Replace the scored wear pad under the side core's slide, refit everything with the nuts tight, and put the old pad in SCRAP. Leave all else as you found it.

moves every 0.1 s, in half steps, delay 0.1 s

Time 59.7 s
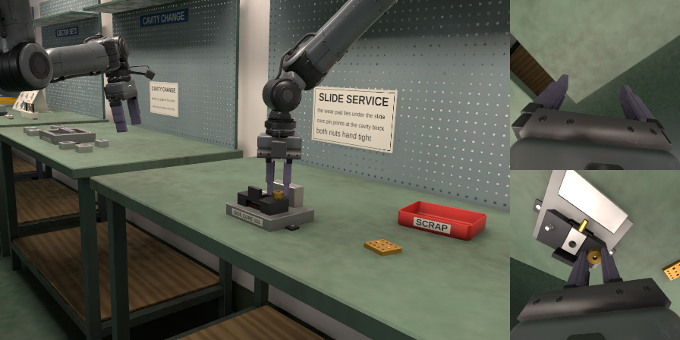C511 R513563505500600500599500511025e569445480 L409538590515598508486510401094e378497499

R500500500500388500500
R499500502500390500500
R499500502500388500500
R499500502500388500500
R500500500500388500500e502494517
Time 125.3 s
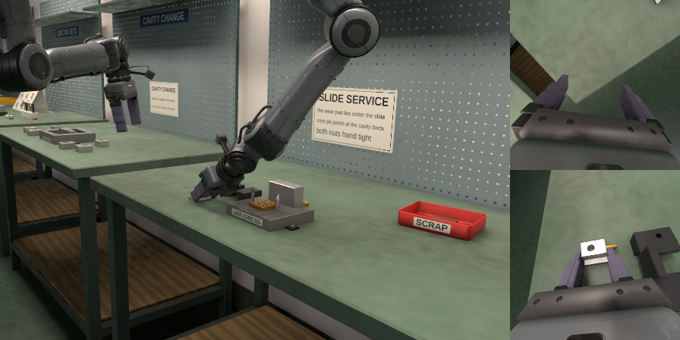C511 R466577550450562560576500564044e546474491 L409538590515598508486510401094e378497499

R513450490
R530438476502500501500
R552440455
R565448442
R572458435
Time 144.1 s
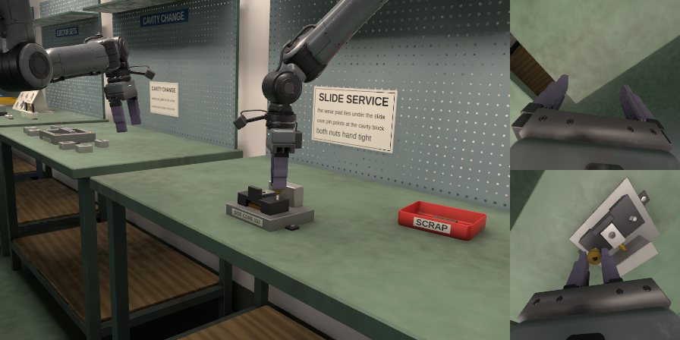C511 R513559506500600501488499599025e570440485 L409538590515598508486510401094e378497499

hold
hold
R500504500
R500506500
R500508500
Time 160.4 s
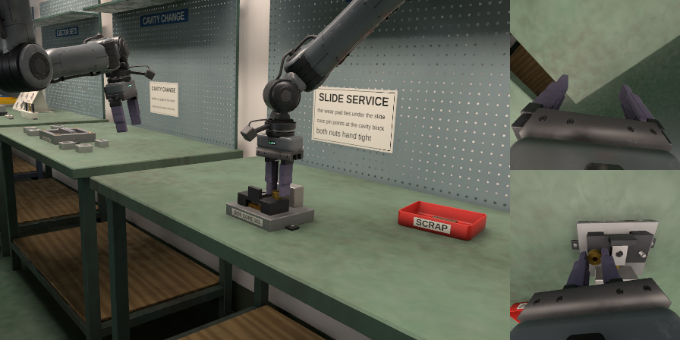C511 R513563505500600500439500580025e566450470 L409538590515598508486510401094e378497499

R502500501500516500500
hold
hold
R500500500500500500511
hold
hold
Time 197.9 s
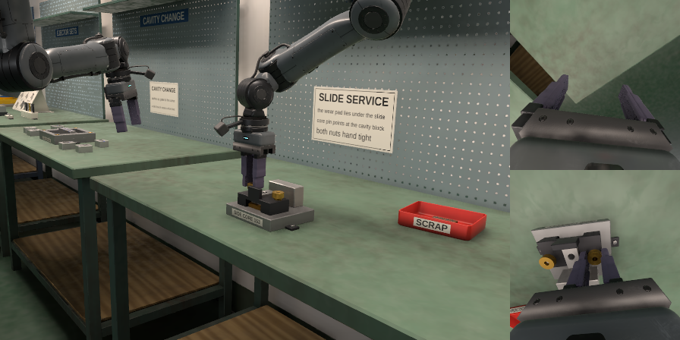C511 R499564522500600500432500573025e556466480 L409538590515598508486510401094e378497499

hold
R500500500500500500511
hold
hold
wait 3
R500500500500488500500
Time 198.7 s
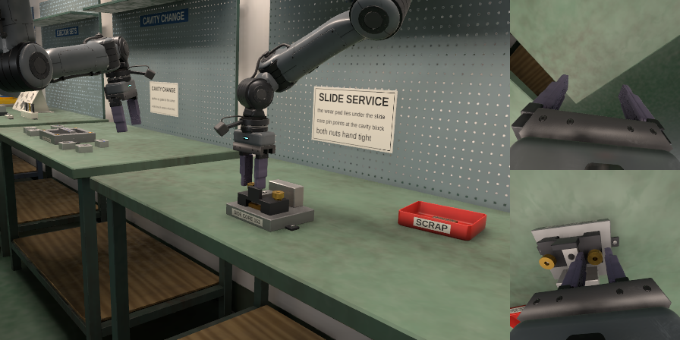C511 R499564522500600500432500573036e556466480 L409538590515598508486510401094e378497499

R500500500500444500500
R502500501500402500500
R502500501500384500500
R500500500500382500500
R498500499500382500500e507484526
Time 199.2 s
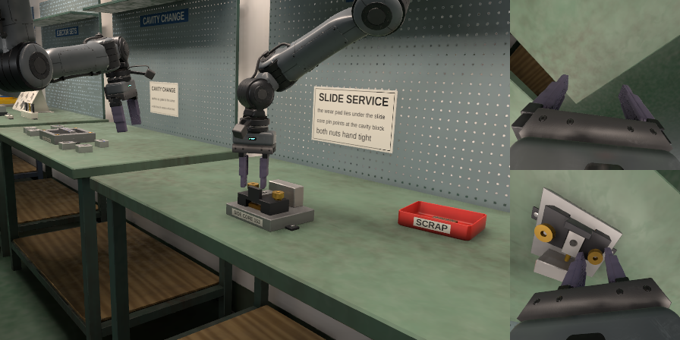C511 R499564523500600500400500497036e558463484 L409538590515598508486510401094e378497499

R500500500500382500500
R500500503500382500500
R500500500498382499500
R498500499500382500500
R500500500500382500500e505484522
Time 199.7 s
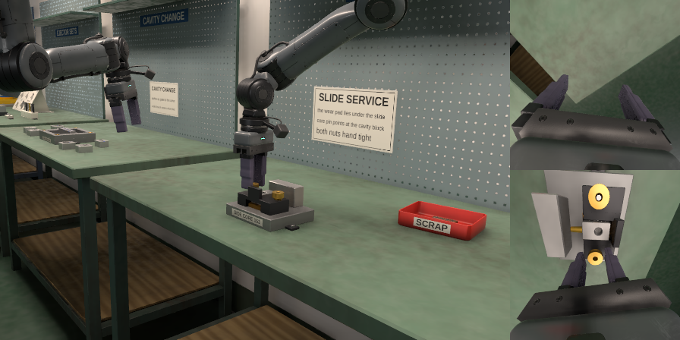C511 R499564523500600500460500409036e559459490 L409538590515598508486510401094e378497499

R501500498500384500500
R500500500500382500500
R500500500500382500500
R499500502500382500500
R500500500500382500500e501486527
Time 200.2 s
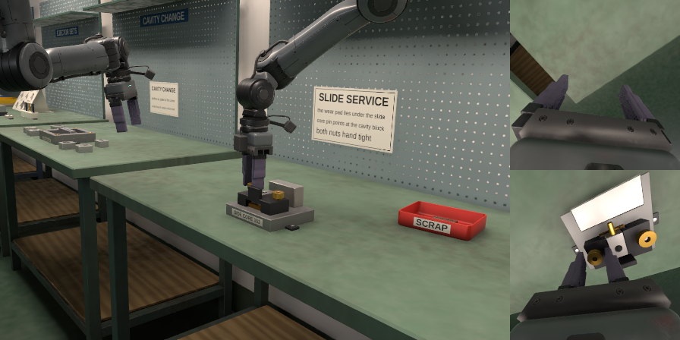C511 R499564523500600500564500423036e560456496 L409538590515598508486510401094e378497499

R500500500500382500500
R500500500500382500500
R500500500500382500500
R499500502500382500500
R500500500500382500500e497482529
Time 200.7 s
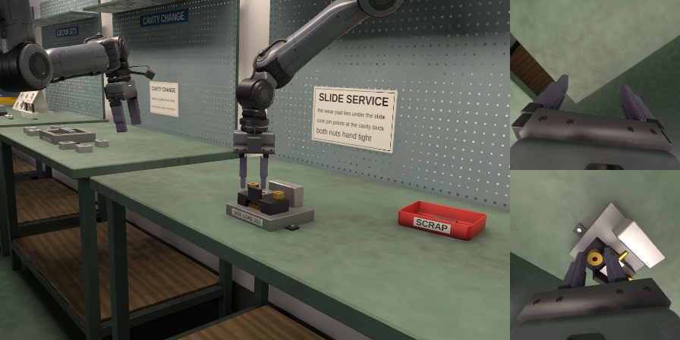C511 R499564523500600500597500525036e560452502 L409538590515598508486510401094e378497499

R500500500500382500500
R500500500500394500464
R500500500500436500500
hold
hold
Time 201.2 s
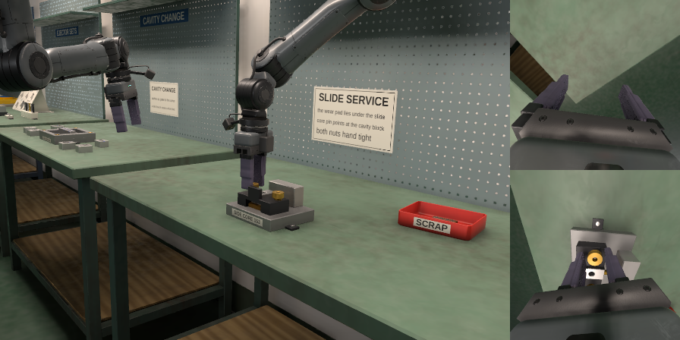C511 R499564523500600500555500583027e560449507 L409538590515598508486510401094e378497499

hold
hold
R500500500500512500500
R500500500500554500500
R500500500500596500500
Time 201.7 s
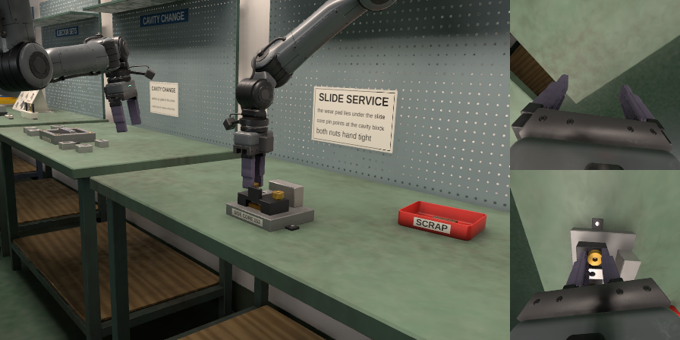C511 R499564523500600500569500572026e560450506 L409538590515598508486510401094e378497499

R500500500500614500500
R500500500500618500500e501514480
R500500500500618500500
R500500500500618500500
R500500500500618500500
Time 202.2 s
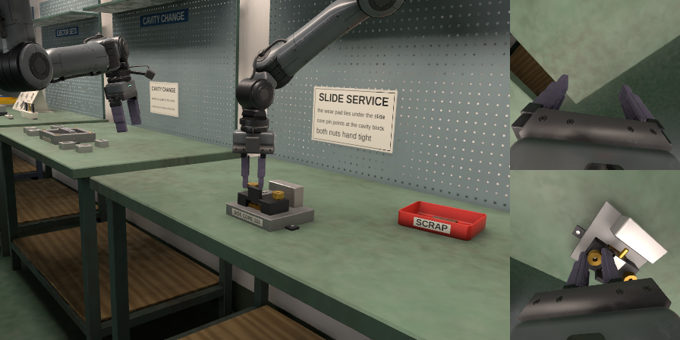C511 R499564523500600500596500471026e560454499 L409538590515598508486510401094e378497499

R500500500500620500500
R500500500500618500500e500510482
R500500500500618500500
R500500500500618500500
R499500502500618500500
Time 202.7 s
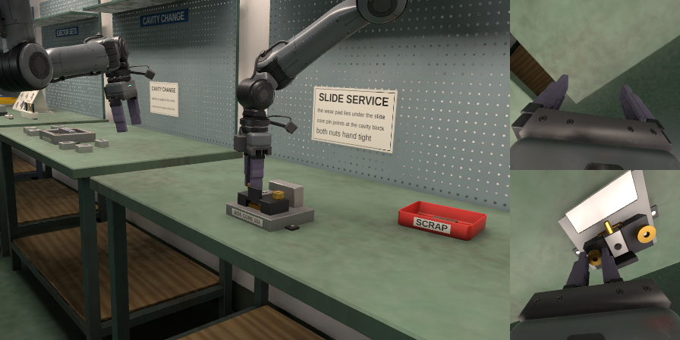C511 R499564523500600500515500401026e560458493 L409538590515598508486510401094e378497499

R499500502500618500500
R499500502500618500500e497510485
R499500502500620500500
R499500502500618500500
R499500502500618500500
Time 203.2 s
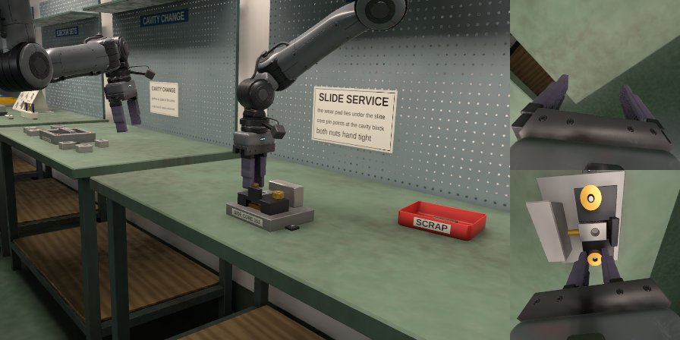C511 R499564522500600500417500444026e559461487 L409538590515598508486510401094e378497499

R499500502500618500500
R500500503500618500500e494512482
R500500503500618500500
R500500503500618500500
R500500503500608500500
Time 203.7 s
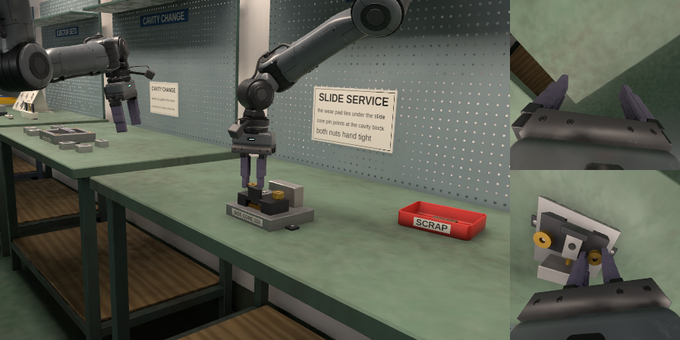C511 R499564522500600500413500550026e557465481 L409538590515598508486510401094e378497499

R502500501500564500500
R502500501500522500500
hold
hold
R502500501500500500510
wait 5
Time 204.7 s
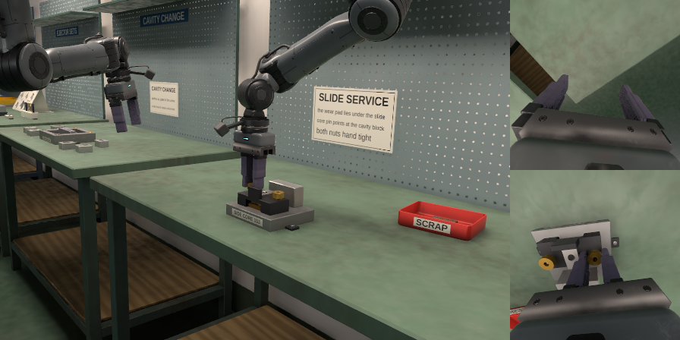C511 R499564522500600500431500573026e556466479 L409538590515598508486510401094e378497499

hold
hold
R500500500500488500500e502496510
R498500499500446500500
R500500500500408500500
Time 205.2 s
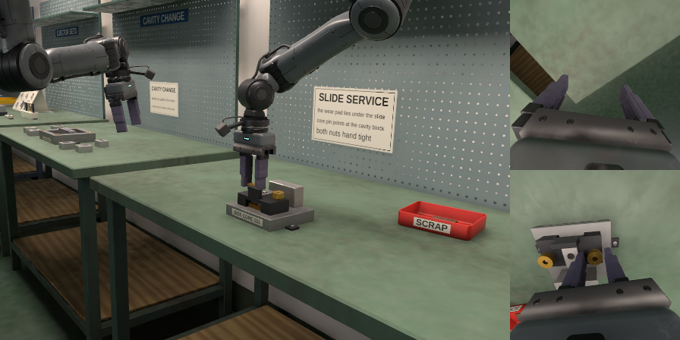C511 R499564523500600500420500559036e557465481 L409538590515598508486510401094e378497499

R500500500500392500500
R500500500500388500500
R500500500500386500500e508484525
R500500500500388500500
R500498500500388500500
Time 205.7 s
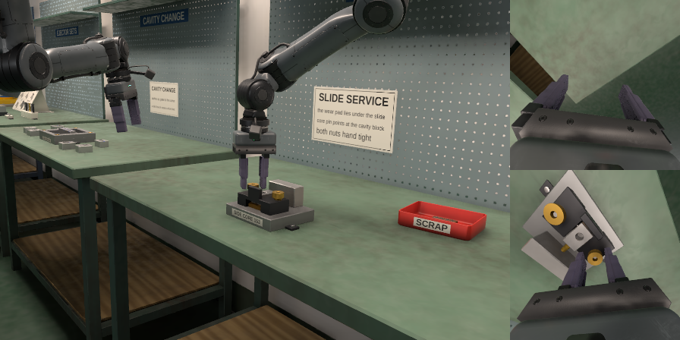C511 R499564523500600500408500460036e558462487 L409538590515598508486510401094e378497499

R498500499500388500500
R500500500500388500500
R500500500500388500500e505484522
R500498500500386500500
R500498500500386500500
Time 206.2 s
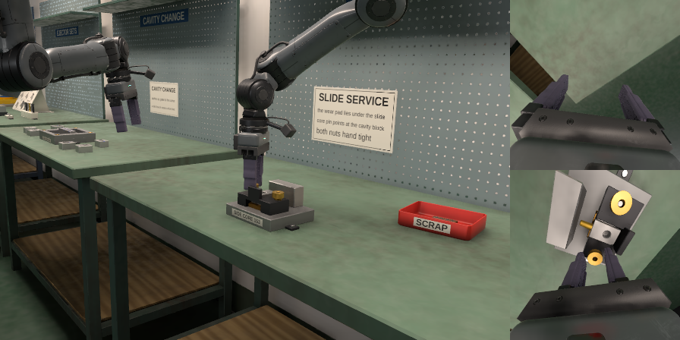C511 R499564523500600500492500400036e560458492 L409538590515598508486510401094e378497499

R500500500500388500500
R500500500500388500500
R500500500500388500500e502486525
R499500502500388500500
R499500502500388500500
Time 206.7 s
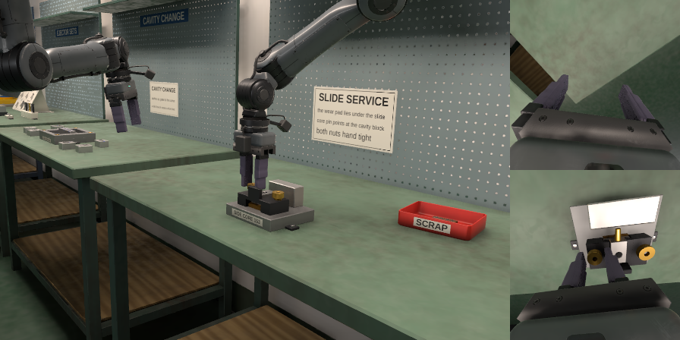C511 R499564523500600500583500444036e560455498 L409538590515598508486510401094e378497499

R498500499499388502500
R498500499499388502500
R502498501500388500500
R502498501500388500500e498482527
R500500500500388500500
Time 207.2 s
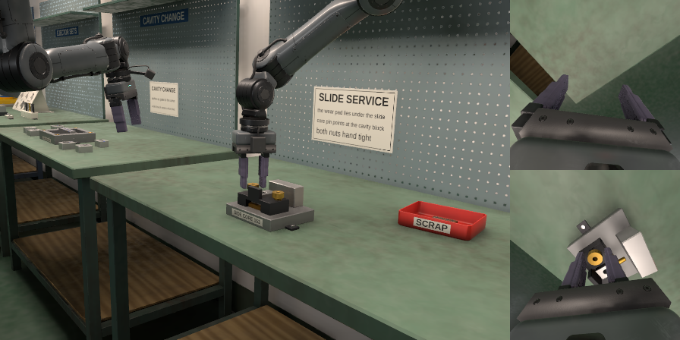C511 R499564523500600500589500546036e560451504 L409538590515598508486510401094e378497499

R500500500502388501500
R500500500500386500500
R500500500500388500500e495482532
R500500500500400500464
R500500500500440500500
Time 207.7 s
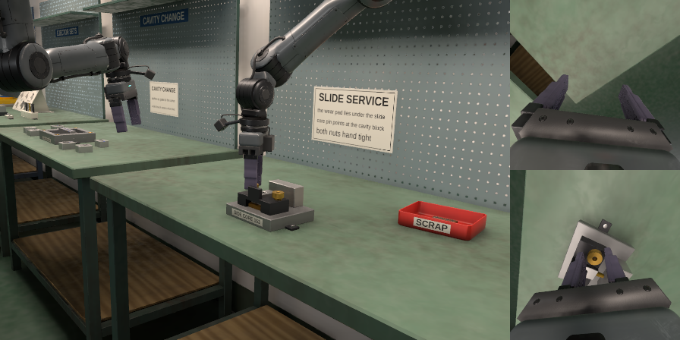C511 R499564523500600500506500600036e559447511 L409538590515598508486510401094e378497499

R501500498500480500500
hold
R500500500
hold
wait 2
R500500500500550500500
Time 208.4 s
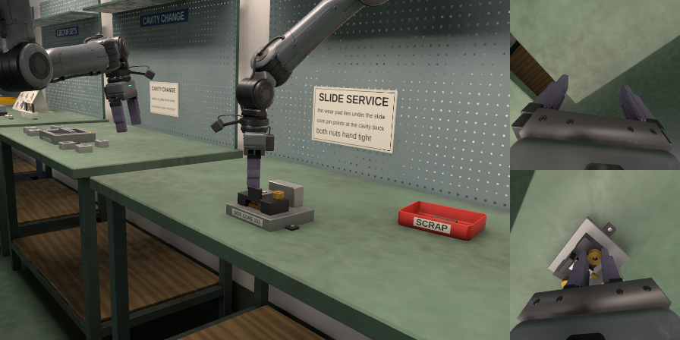C511 R499564523500600500497500600025e559446512 L409538590515598508486510401094e378497499

R500500500500600500500
R500500500500616500500
R500500500500616500500
R500500500500618500500
R500500500500618500500e501512480
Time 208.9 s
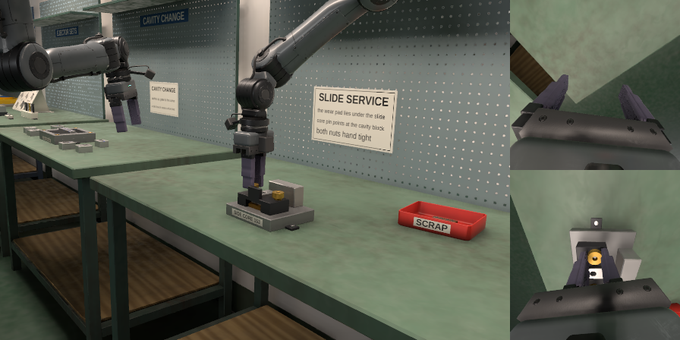C511 R499564523500600500578500563025e560451504 L409538590515598508486510401094e378497499

R500500500500618500500
R500500500500618500500
R500500500500618500500
R500500500500618500500
R500500500500618500500
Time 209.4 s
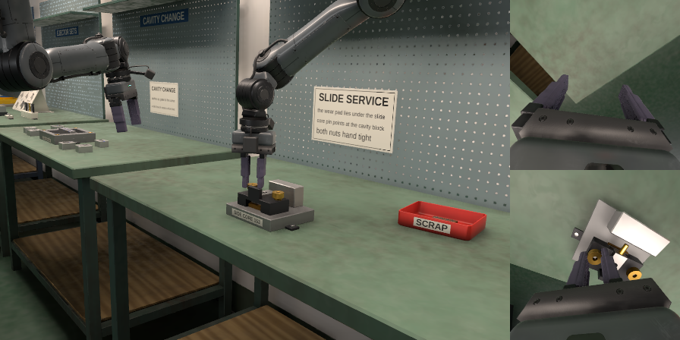C511 R499564523500600500590500457025e560455497 L409538590515598508486510401094e378497499

R500500500500618500500e500510484
R500500500500618500500
R500500500500618500500
R500500500500618500500
R500500500500618500500
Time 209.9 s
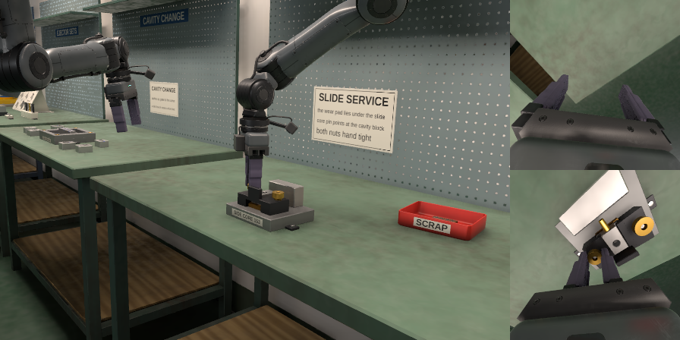C511 R499564523500600500501500400025e560459492 L409538590515598508486510401094e378497499

R500500500500618500500
R500500500500618500500e497510485
R500500500500618500500
R500500500500618500500
R500500500500618500500
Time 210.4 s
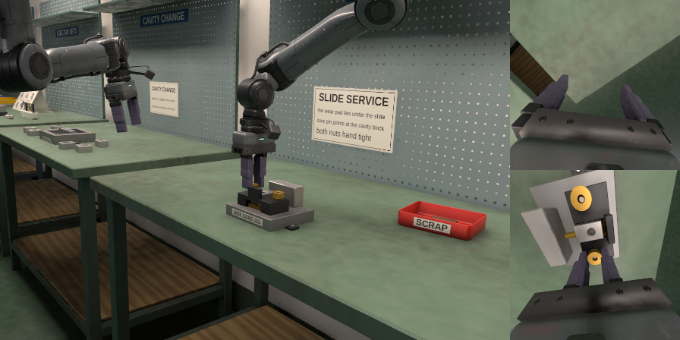C511 R499564523500600500410500456025e558462486 L409538590515598508486510401094e378497499

R500500500500616500500
R500500500500610500500
R500500500500602500500e493508486
R502500501500588500500
R502500501500572500500
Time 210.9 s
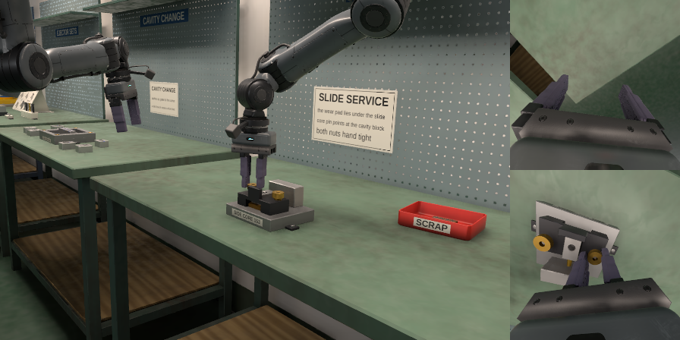C511 R499564523500600500415500552026e557465481 L409538590515598508486510401094e378497499

R500500500500544500500
hold
hold
R500500500500502500510
hold
hold
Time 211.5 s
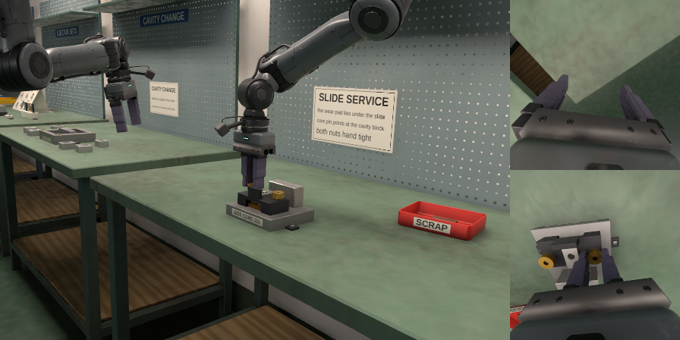C511 R499564523500600500431500572026e556466480 L409538590515598508486510401094e378497499

hold
hold
hold
R500498500
R500488500
R500476500
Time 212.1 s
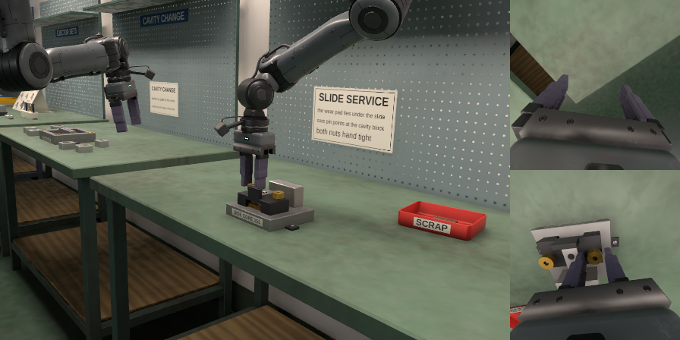C511 R499563522500600500431500572036e556466480 L409538590515598508486510401094e378497499

R502466501
R502458501506500499540
R499444502519500495540
R498436496531500494540
R497450497529500496540
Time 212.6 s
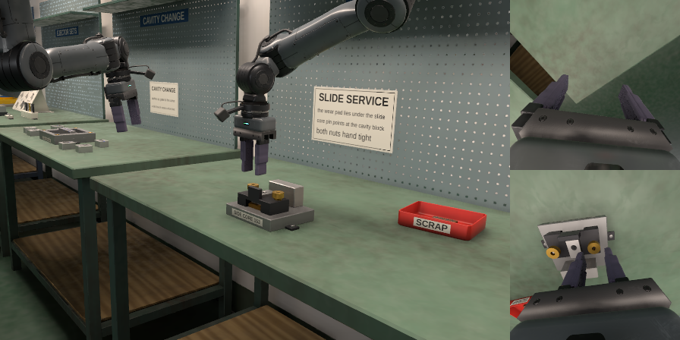C511 R499551523502599510431494572038e561459475 L409538590515598508486510401094e378497499

R500472500521500497540
R499482502518500497534
R497484500515500497500e512476466
R497484500515500497500e510480469
R499484502517500498500
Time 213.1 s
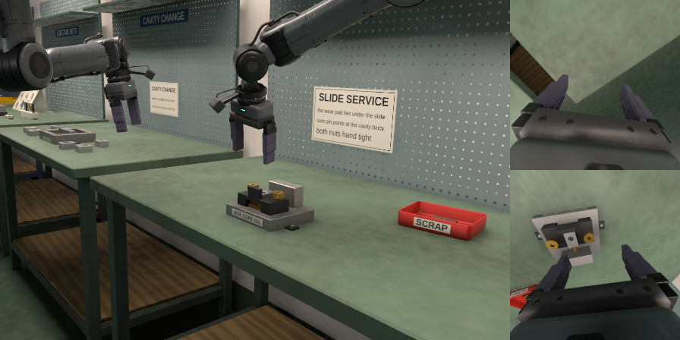C511 R499544522505596528431483570094e565451467 L409538590516598508486510401094e378497499

R499482502517500498500
R502480501518500497500
R502480501519500495500
R504480501519500495500e481530479
R504480501519500495500e476534473
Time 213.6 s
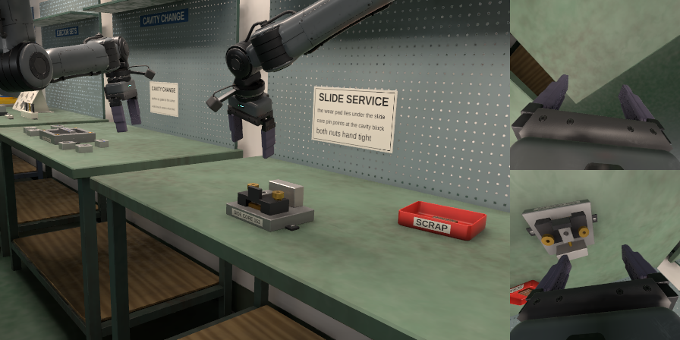C511 R498539522508590543430474567094e564452462 L409538590515598508486510401094e378497499

R503480500519500495500e474532471
R502478501517500496500e478526474
R502476501514500496500e483518476
R502484501510502498500
hold
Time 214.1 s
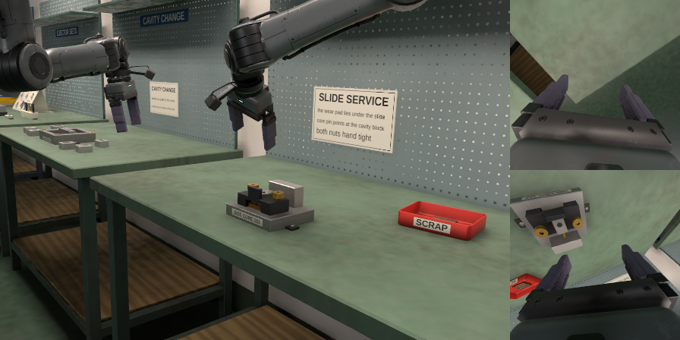C511 R499533522511583555429467562094e560458456 L409538590515598508486510401094e378497499

hold
hold
hold
hold
hold
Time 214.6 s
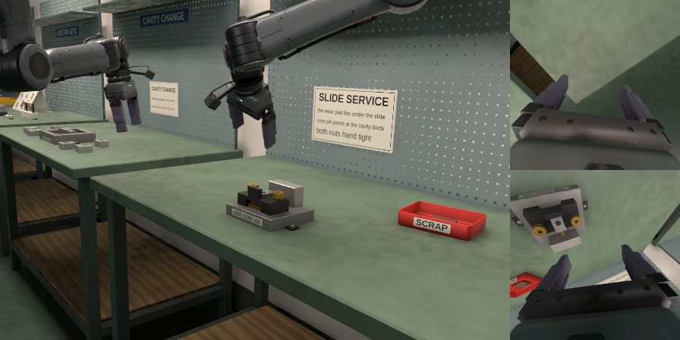C511 R499533522511582556429467562094e559458456 L409538590515598508486510401094e378497499

hold
hold
hold
hold
hold
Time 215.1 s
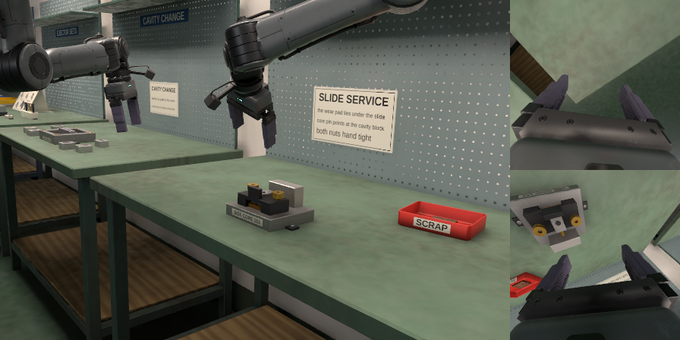C511 R499533522511582556429467563094e559458456 L409538590515598508486510401094e378497499

done
